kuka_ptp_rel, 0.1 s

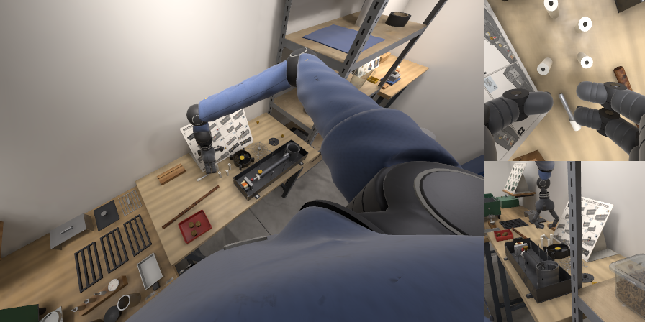R joints 83 28 -110 104 -69 -12 0, 667 -83 931, -1 -1 -100, -97 25 1, 23, tips 0 -24 159, 15 22 160, -15 21 160. Torso joints 922. Base. Head -24 55. Camera 124 -35 1726, 52 -23 -82, -41 -91 0

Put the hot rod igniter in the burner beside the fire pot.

PTP_REL {A1 -0.25, A2 -2.45, A3 0.03, A4 -1.34, A5 -0.19, A6 0.29, A7 2.14}
